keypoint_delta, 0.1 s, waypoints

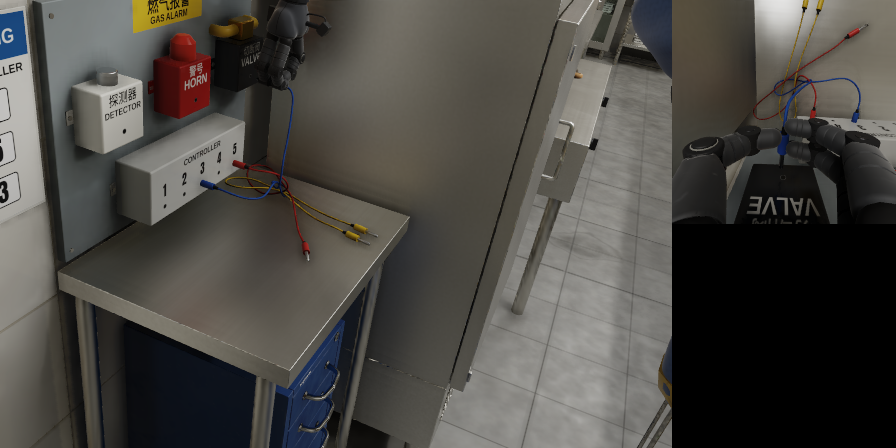R -61 447 1330, -8 100 2, -41 -1 -91, 4, tips 0 -14 159, 15 10 160, -15 14 161. Base. Camera 701, 7 50 86, 99 -13 0

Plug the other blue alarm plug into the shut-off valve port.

R500500500499501495503501503t500518488i500487492m500484491 B500500500
